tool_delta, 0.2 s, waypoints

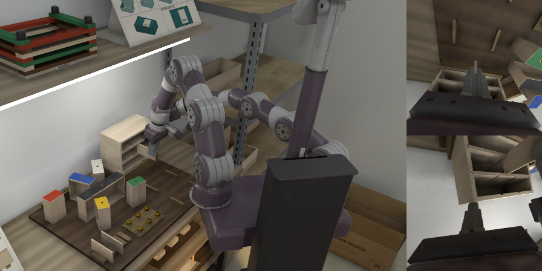R -147 807 1473, -90 44 4, -4 0 -100, 0. L -131 890 1340, -14 99 9, -55 0 -84, 4. Base. Camera 1042, 4 51 86, 100 -8 0

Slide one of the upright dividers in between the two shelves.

R506501502499503501501 L493500501499500500496 B500500500
